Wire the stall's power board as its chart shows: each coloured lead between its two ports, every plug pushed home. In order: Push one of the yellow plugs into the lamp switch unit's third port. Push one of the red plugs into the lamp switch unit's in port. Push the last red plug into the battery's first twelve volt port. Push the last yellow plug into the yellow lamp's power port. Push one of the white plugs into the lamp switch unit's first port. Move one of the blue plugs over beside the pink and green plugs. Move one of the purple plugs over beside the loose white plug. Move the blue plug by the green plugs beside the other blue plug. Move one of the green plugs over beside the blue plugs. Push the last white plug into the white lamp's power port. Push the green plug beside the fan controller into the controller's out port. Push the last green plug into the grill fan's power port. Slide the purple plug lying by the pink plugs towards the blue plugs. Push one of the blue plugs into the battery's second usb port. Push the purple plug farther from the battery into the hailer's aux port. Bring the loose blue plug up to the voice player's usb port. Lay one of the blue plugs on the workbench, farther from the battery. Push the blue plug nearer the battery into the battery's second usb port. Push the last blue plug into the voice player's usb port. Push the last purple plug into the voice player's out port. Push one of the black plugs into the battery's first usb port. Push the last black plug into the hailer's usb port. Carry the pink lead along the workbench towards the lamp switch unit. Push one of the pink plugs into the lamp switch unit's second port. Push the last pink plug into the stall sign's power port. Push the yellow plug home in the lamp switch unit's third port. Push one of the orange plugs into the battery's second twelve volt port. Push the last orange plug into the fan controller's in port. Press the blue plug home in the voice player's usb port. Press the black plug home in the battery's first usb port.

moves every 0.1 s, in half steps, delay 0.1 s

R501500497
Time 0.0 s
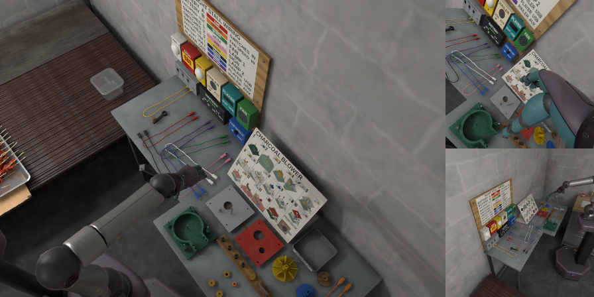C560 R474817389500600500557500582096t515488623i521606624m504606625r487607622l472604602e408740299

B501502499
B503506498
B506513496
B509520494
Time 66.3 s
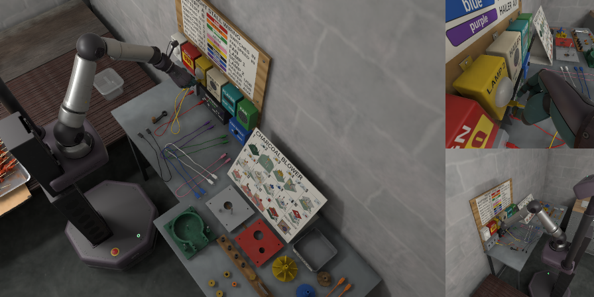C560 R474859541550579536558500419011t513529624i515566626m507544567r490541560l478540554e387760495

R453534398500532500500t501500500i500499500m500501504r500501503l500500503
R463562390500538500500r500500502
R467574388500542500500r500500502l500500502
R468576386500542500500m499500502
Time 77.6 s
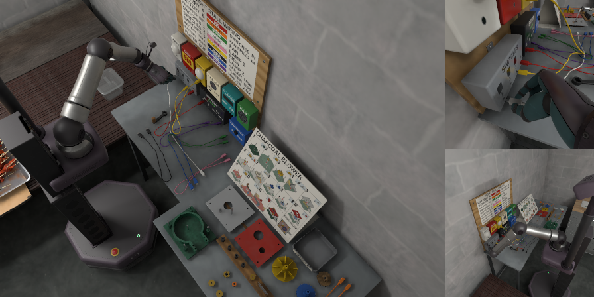C560 R442901582549579537561500421001t516535624i516556626m506545563r490543556l478542551e381797527

R509498505503506497500
R507498506502506499500e496514506
R504498505502508499500
R505498507502508499500t503513496i502486495
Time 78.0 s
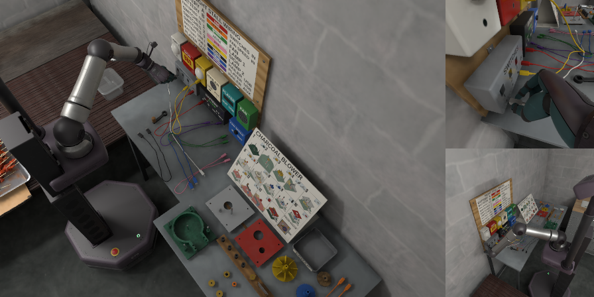C560 R443901583551578537558500419001t516535624i516557626m506545563r490543556l478542551e381799528

R506498508502508499500t503515495i503483494
R506498508t504518494i504481493
R508498508t504520493i504478491
R507498506t505521492i503475488
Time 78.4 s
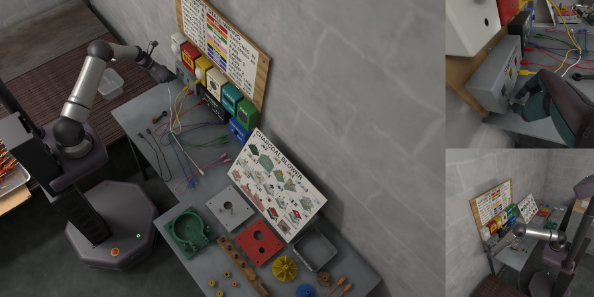C560 R443901584553577535555500416000t515536624i518557626m506545563r490543556l478542551e381801529

Rt505522491i501471486
Rt507522491i505472487
Ri505473488
hold
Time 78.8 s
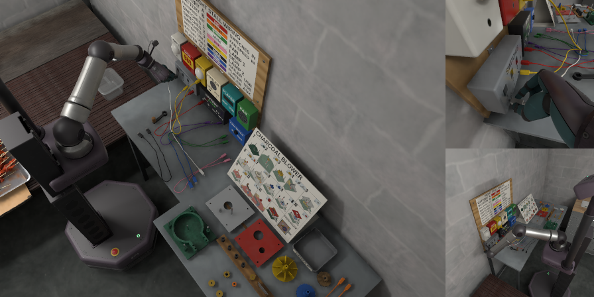C560 R444901585553577535554501416000t514537624i516557626m506545563r490543556l478542551e381801529

hold
R506500504500500500500t508528487i507467482
R507500506500502500500t508530486i507466481
R508500508
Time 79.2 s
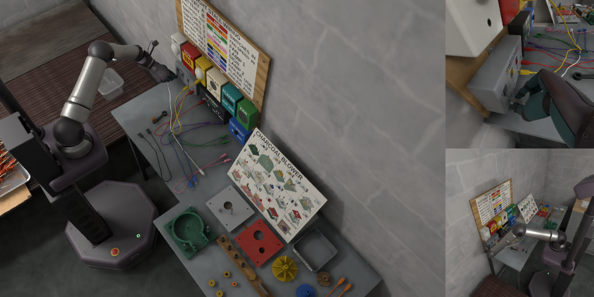C560 R444901585553577535554500416000t515537624i516557626m506545563r490543556l478542551e381802529

R510500509500502500500
R511498511502502499500
R512498512502504499500
R512498512
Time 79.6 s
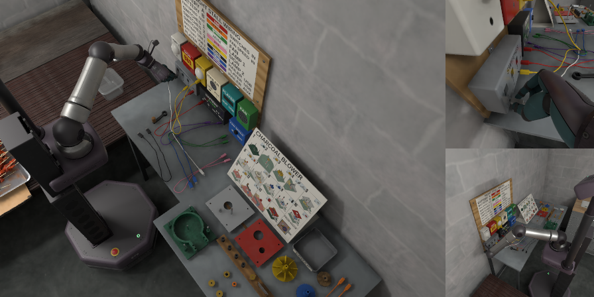C560 R444901585553578533553500415000t514537624i516557626m506545563r490543556l478542551e382803529

R512500514
Rt505530485
hold
hold
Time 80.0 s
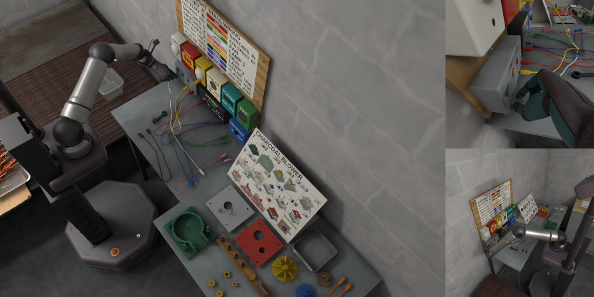C560 R445901586554578532551500414000t513538623i516558626m506545563r490543556l478542551e382804529

hold
R503498501t505521491i505472487
R501498497501498502500t502507498i502490497
R502498495499490503500t500499500i500501500
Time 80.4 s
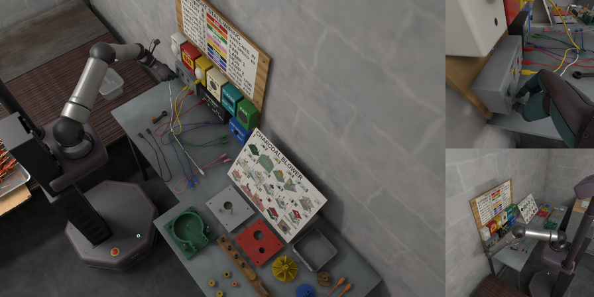C560 R445901586554578532551500414000t512539623i516559626m506545563r490543556l478542551e382805530

R499496492499482503500t500497500i499503500
R489482483499482503500t500495500i499504499
R472464470t502489501i499508499m500498503r500500503l500498504
R455448445501500502500i499506499m500497505r500499504l500499503
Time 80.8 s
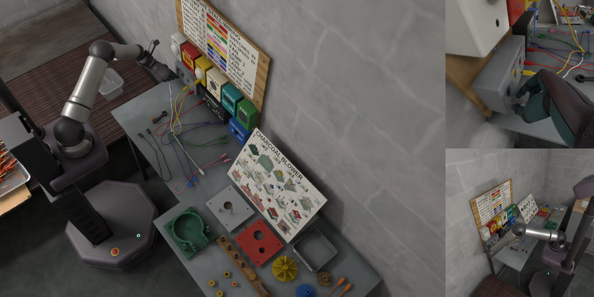C560 R444900585551578536557500418005t512534623i515563626m506545563r490543556l478541551e382801528

R445444421500512500500t502495501i500503500m500500506r500498507l501498506
R451458393500528500500m500500504r500499504l501499504e476430473
R460476374498540501500t501500500i500499500r500500503l501499504e484446476
R470490361498548501500t501500500m500500502r500500502
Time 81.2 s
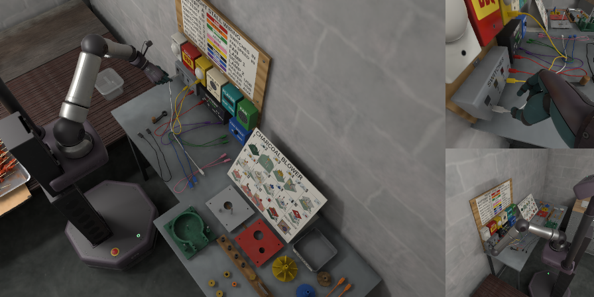C560 R437893573553578533552501414014t514527624i515568626m507543569r490541563l479539557e379788524

R474496355498552501500m500500502
R475498352500554500500m500500502r500500502l500500501
R475498352500554500500m500500502r500500502
R478498353500554500500m500500502r500499501
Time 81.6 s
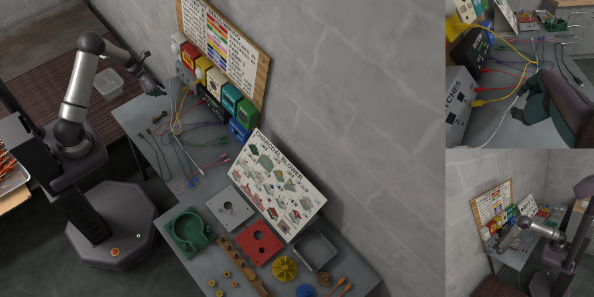C560 R433892550559579517527501404013t515527624i515568626m507543571r490541565l479539559e378781520

R483498355498554501500m500500502
R499500357498556501500i500499500e528480473
R516500361499556503500m499501502e536484472
R538500363500554500500
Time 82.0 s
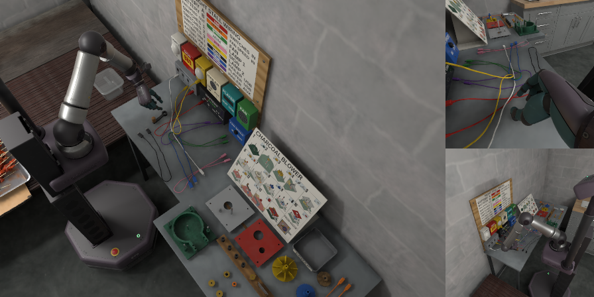C560 R431892528562579500499501400013t515527624i515567626m507543573r490540566l479539560e381777516

R553500367500554500500
R565498369500554500500
R570498371501554502500
R574498370501552502500
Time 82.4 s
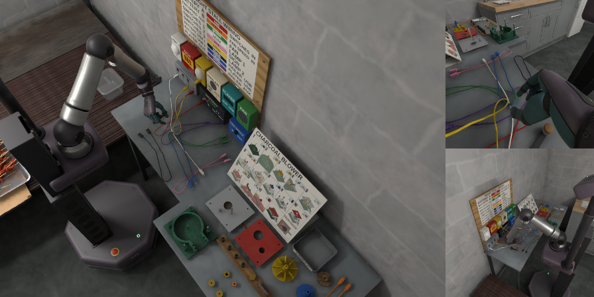C560 R439892506559579482470501405013t515527624i515567626m506544574r490540566l479539560e389776511

R574500370500552500500
R574500370500552500500e574516454
R574500370500552500500e575520451
R574500370500552500500e584522437
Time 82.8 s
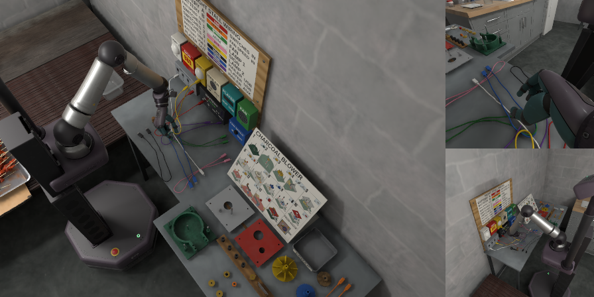C560 R451892486551579466444501417013t515527624i515567626m506544574r490540566l479539560e402777504

R574500370500552500500e591524421
R574502372500552500500e597530405
R572510377500552500500e597540399
R565528391500552500500e596558397
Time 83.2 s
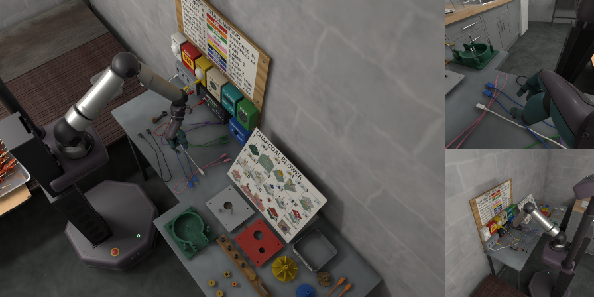C560 R462892466539579453423500436013t515527624i515567626m506544574r490540566l479539560e415780492

R555548408500550500500e591576401
R539560436500542500500e579582413
R524560460500532500500e561576433
R513542479500520500500e538552456
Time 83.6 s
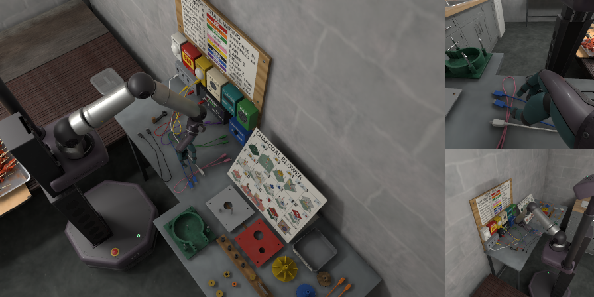C560 R470900452525579444409500458013t515527624i515567626m506544574r490540566l479539560e429790477

R504524490
hold
hold
hold
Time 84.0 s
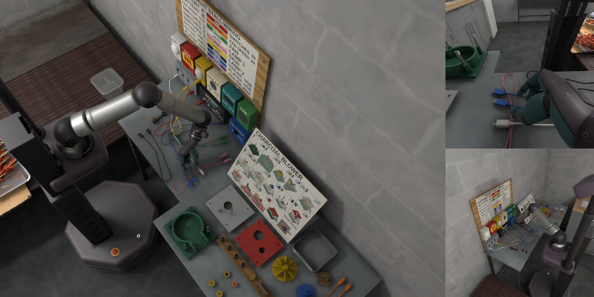C560 R471904450522579443407500464013t515527624i515567626m506544574r490540566l479539560e434796471

hold
hold
R498498501
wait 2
R505506487
R514512470500502500500
R519520457
R522524454499504498500
